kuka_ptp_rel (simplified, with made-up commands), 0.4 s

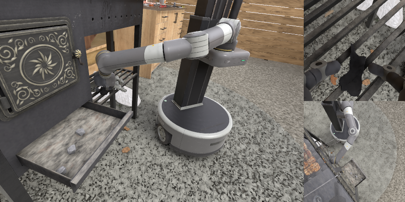R joints 60 94 -73 64 -110 -68 1, -116 -684 -10, -57 1 -82, 2 100 0, 52, tips 0 -39 162, 30 124 157, 0 36 164, -30 124 157. Torso joints 484. Camera 739 -823 470, -73 41 -54, 43 90 10

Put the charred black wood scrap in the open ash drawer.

GRIP(28.4)
SET_thumb({thumb_x 0.0, thumb_y 12.3, thumb_z -4.1})
SET_middle({middle_x 0.0, middle_y -11.3, middle_z -4.1})
